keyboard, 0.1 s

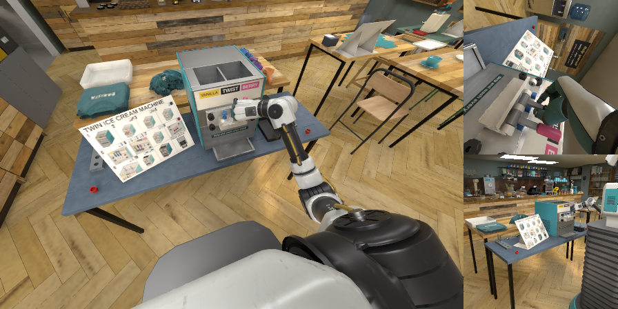R 21 426 550, -34 47 82, -92 0 -38, 2, tips 15 34 124, 16 58 126, 7 45 63, -10 43 56, -22 42 51. Base. Head -20 52. Camera 1450, 1 80 60, 100 -1 0

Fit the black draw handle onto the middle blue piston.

> z6 thumb 0 -2 0 index -1 3 0 ring 0 -1 1
